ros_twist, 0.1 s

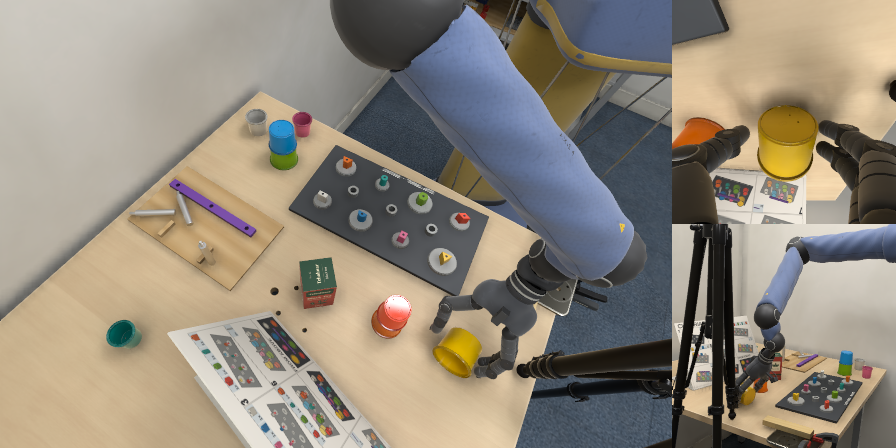R 674 -367 48, 37 -30 -88, 65 76 0, 89, tips 0 -57 176, 15 55 178, -15 55 178. Base. Camera 831 -669 783, -49 4 -87, -4 100 7

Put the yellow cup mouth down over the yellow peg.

twist: {linear: {x: 0.001, y: 0.007, z: -0.004}, angular: {x: -0.45, y: -0.46, z: 0.00}}
gripper: {position: 0.090}
thumb: {thumb_x: 0.000, thumb_y: 0.000, thumb_z: 0.000}
index: {index_x: 0.000, index_y: 0.000, index_z: 0.000}
middle: {middle_x: 0.000, middle_y: 0.000, middle_z: 0.000}
cmd_vel: {linear: {x: 0.000, y: 0.000}, angular: {z: -0.01}}
